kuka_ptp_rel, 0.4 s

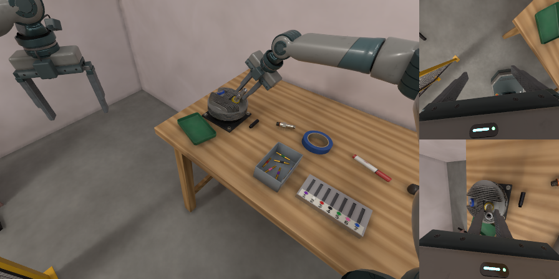R joints 95 48 -103 80 96 -51 -90, 794 -321 160, 42 28 -86, -75 -43 -50, 29. L joints 99 37 -86 88 97 -99 52, 663 225 270, 0 0 -100, 0 -100 0, 128. Torso joints 700. Camera 135 -20 626, 67 -17 -72, -24 -97 0

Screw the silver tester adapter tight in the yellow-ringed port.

R: PTP_REL {A1 0.48, A2 0.12, A3 0.39, A4 0.21, A5 -0.10, A6 -0.68, A7 -41.13}
L: PTP_REL {A1 0.60, A2 -0.15, A3 0.19, A4 -0.41, A5 0.44, A6 -0.59, A7 -0.15}
SET_torso({t1 -7.8})
